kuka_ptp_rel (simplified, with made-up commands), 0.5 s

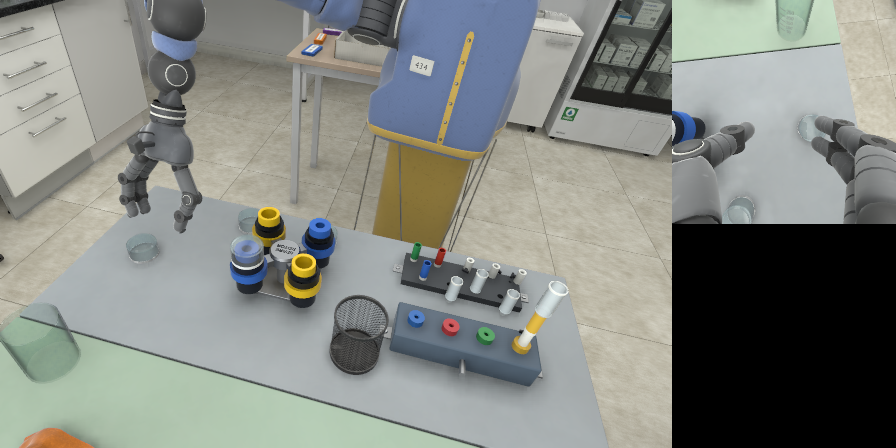R joints 120 50 -121 103 -66 -1 -127, 864 -374 1022, 36 -1 -93, -3 -100 0, 77, tips 0 -50 176, 15 50 178, -15 49 178. Torso joints 647. Base. Camera 1322 143 1549, -73 -25 -64, -39 92 9

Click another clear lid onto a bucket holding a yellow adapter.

PTP_REL {A1 -2.85, A2 3.50, A3 -2.14, A4 -1.91, A5 3.29, A6 -2.49, A7 -3.67}
GRIP(77.8)
